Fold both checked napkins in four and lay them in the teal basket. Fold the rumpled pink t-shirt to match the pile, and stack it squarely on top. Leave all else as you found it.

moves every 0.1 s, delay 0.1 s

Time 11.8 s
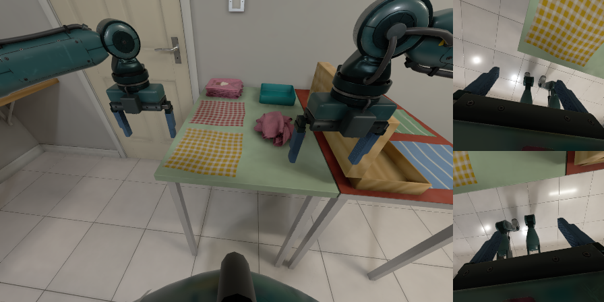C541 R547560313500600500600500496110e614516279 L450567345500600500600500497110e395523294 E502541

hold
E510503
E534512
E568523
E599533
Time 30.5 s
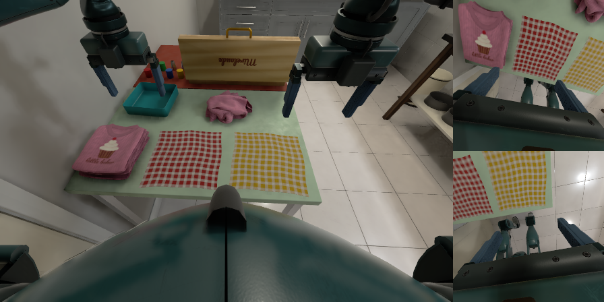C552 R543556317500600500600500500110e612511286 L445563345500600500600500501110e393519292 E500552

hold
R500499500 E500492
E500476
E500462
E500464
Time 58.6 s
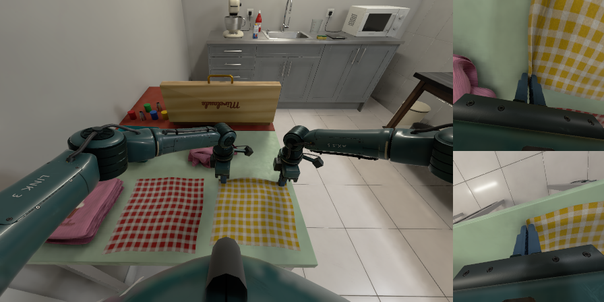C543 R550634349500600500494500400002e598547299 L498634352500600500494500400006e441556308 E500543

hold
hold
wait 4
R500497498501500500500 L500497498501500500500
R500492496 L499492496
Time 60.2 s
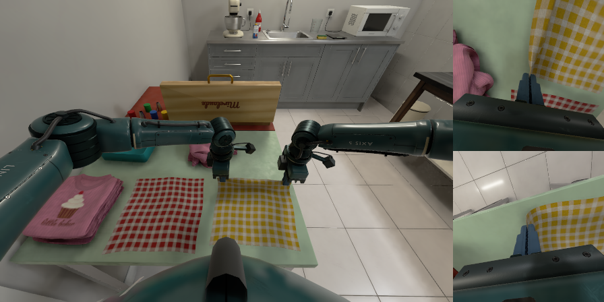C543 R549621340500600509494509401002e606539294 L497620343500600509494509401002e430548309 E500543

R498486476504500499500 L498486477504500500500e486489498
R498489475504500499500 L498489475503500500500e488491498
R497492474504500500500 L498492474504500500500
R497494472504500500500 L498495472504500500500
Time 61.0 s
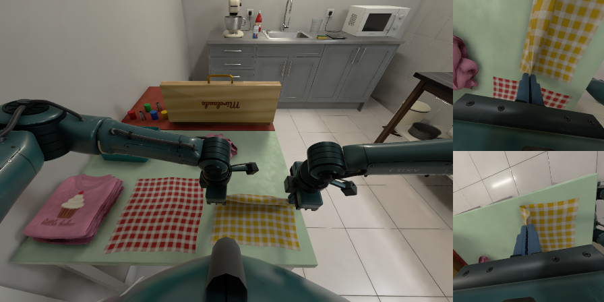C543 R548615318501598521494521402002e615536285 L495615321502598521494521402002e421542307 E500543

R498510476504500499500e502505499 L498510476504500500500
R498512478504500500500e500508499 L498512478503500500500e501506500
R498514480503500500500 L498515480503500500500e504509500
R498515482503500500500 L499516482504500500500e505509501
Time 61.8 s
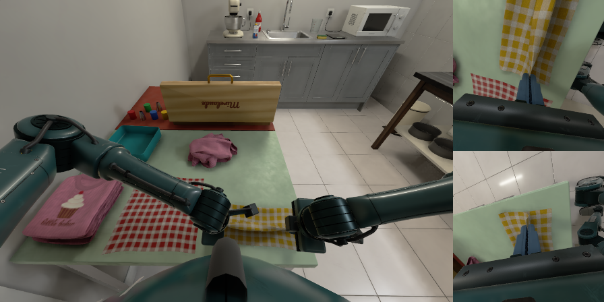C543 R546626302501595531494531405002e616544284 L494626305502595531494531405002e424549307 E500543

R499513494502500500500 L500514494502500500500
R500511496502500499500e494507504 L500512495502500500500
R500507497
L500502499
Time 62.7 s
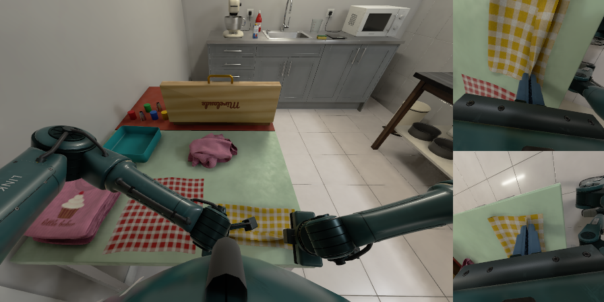C543 R546632299502595532495532405007e614549285 L494632302501595532494532405007e425554307 E500543

R500498498491500501524 L500498498491500501524
R500498499490500501500 L499497499491500501500
R500497499490500501510 L499496500491500501510
R500494500492500501500 L500495500492500501500
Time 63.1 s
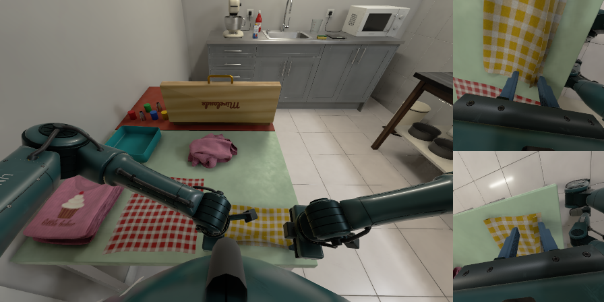C543 R546631298501598519494519402040e615546285 L493631301500598519494519402040e424552307 E500543

R500492501495500500504 L501493500494500500504
R500490501496500500500 L500490501495500500500
R500487501495500500504 L500487502495500500504
R500484502495500500500 L500484502495500500500
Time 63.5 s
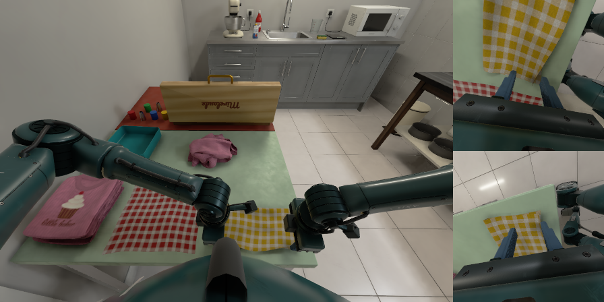C543 R546628298500600510494510401048e615543285 L494628301500600509494509401048e422550307 E500543

R500482503495500500503e500486501 L500481503496500500503
R500480503495500500500 L500479504496500500500
R500480503496500500500 L500480504496500500500
R500487502497500500500 L500487502497500500500
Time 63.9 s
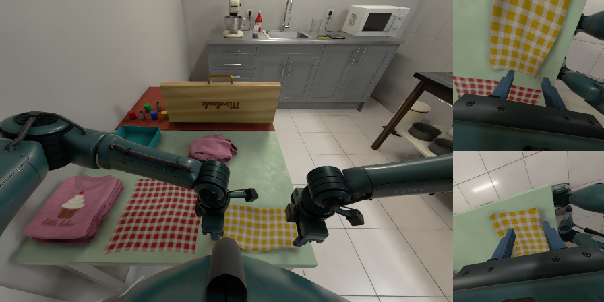C543 R546620299500600502494502400055e616538285 L494620303500600503494503400055e421546307 E500543

hold
hold
hold
R501500503501491500500 L493498503500495500500
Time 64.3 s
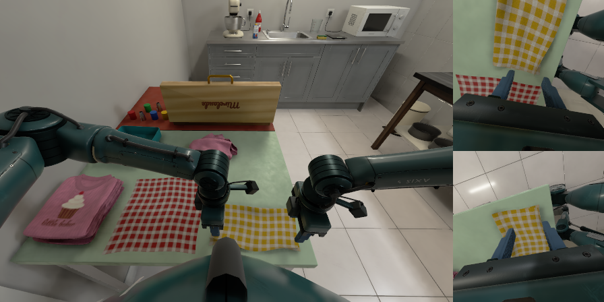C543 R546617300500600500494500400055e616536285 L494617303500600500494500400055e420545307 E500543

R503501506500483500497 L486496507500490500497
R504501507500480500500 L482494509500487500500
R504502506500480500497 L483494508500487500500e484494494
R504503505500480500500 L484494508500488500500e484493494
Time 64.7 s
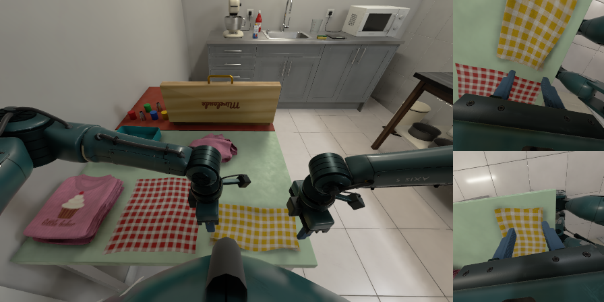C543 R547617302500600500513500401052e616536284 L489615305500600500506500400052e415544305 E500543

R503503505500480500500 L483495508500488500500e486493494
R503503505500480500500e499498501 L483495508500488500500e484497493
R503504505500480500500 L483494508500487500497e484497492
R502505505501480500500 L483494507500487500500
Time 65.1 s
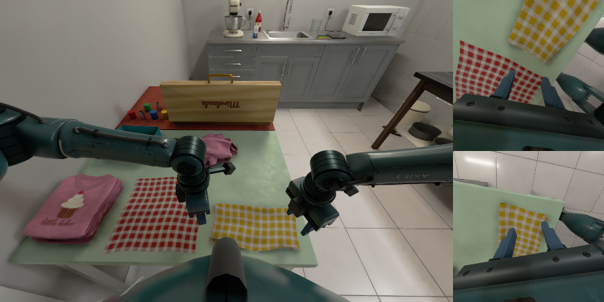C543 R548618304500600500541500409050e616535284 L482612309500600500524500403052e408541302 E500543

R502506504500480500496 L483495508500488501497
R502505504500480500500 L484494508500488501500
R502505504500480500500 L484494508500488500500
R502506503500480500500 L483494508500488500500
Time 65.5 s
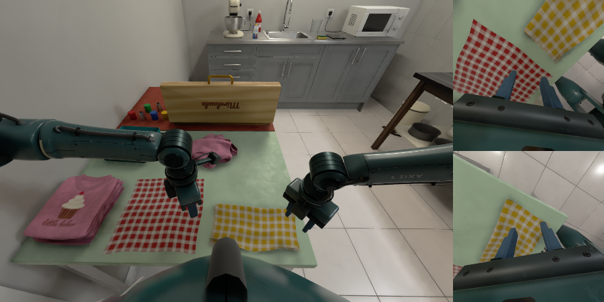C543 R549621306500600500566500425046e616535285 L475610312500600500541500409047e402540299 E500543

R502506503500480500497 L483494508500487500500
R502507502500480500500 L483494508500487500500
R501507502500480500500 L484495508500488500497
R501507502501480500500 L484495508500488500500
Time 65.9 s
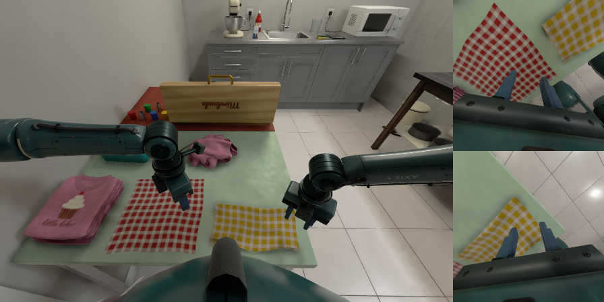C543 R550623307500600500585500448043e615536285 L468608315500600500558500418047e396539295 E500543

R501507502501480500497e497498503 L483494508500488500500
R501507501500480500500 L483494508500487500500
R500507501500481500500 L483494508500487500497
R500508500500488500500 L483495508500488500500
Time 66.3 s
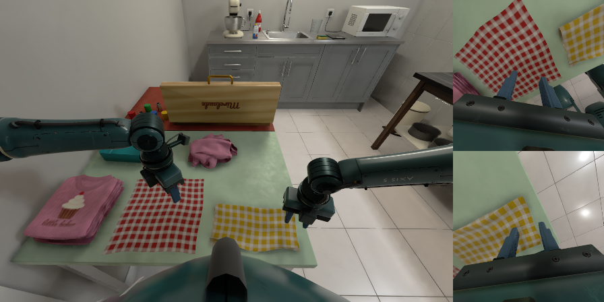C543 R551626308500600500597500475040e614536286 L461606319500600500571500430044e391538291 E500543

R500509500 L483494508500488500500
R500511500 L484494508500488500500
R500512499 L485495507500488500500
R500513500 L490497504500493501500
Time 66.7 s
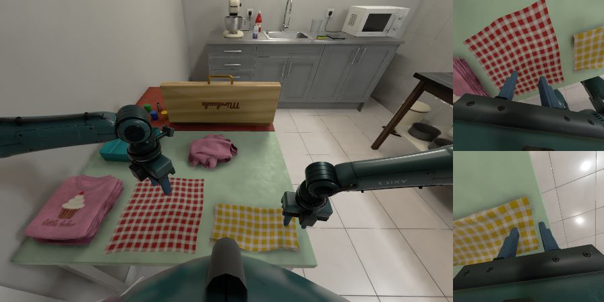C543 R551630308500600500599500486040e613538287 L454603322501600500583500444041e387538287 E500543

R500512500
R500508500 L500500501500500500500
hold
hold
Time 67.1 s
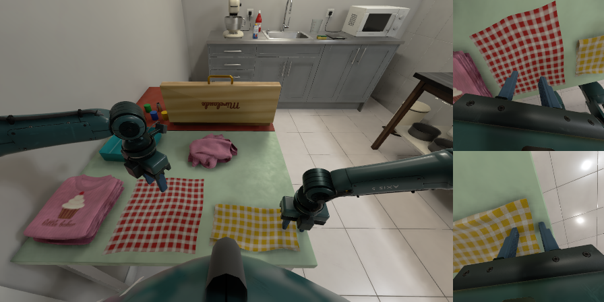C543 R550635308500600500599500486040e612540288 L451602323500600500586500450041e386537286 E500543

hold
R500502500500500500494
R500502500500500500487
hold
R500502500500500499493
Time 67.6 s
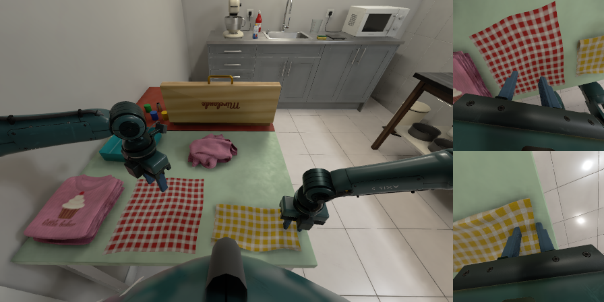C543 R550635308499600500599501486027e612540288 L451602323500600500586500449041e386537286 E500543

hold
R500502499499500499493 L500500500
R499502499
R500502500500500500493
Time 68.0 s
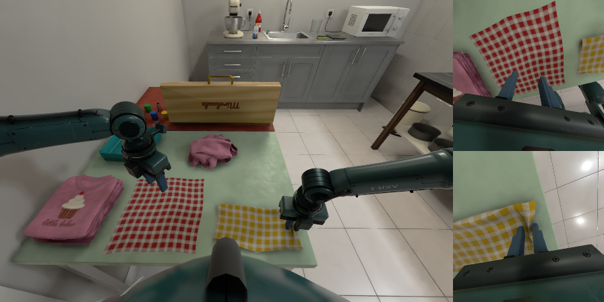C543 R550635308500600500599500486014e612540289 L451602323500600500586500449041e386537286 E500543

R499502500500500500493
hold
hold
hold
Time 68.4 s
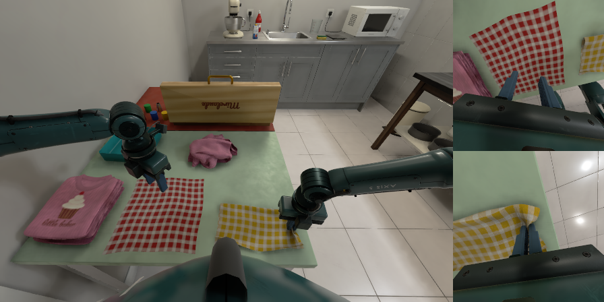C543 R550635308500600500599500486004e612541289 L451602323500600500586500449041e386537286 E500543

hold
R498497499
R496492499500500499500
R494487501500500498495
R493484501
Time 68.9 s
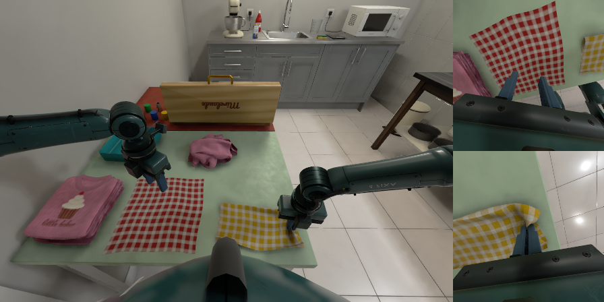C543 R548633308501600500599499486003e611540289 L451602323500600500586500449041e386537286 E500543

R491483501499499499500
R489482500499499498500
R486482501
R484482501500500498500e486488511
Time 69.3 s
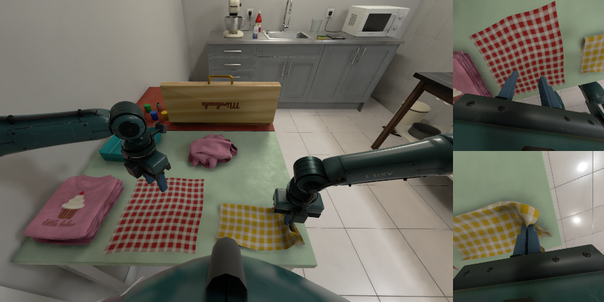C543 R544625308504600499599496487002e609537292 L451602323500600500586500449041e386537286 E500543

R482483502500499498500
R480484501500499497500
R477486502 Le500494500
R475488502499500498500
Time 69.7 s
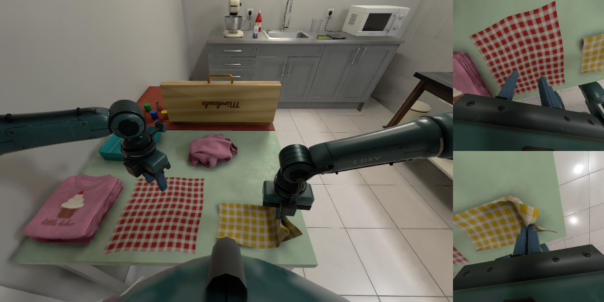C543 R536617309507600500599493488002e602532297 L451602323500600500586500449041e386537286 E500543

R474491502499499498500
R473495502500499497500
R472498502500499497500
R472500502
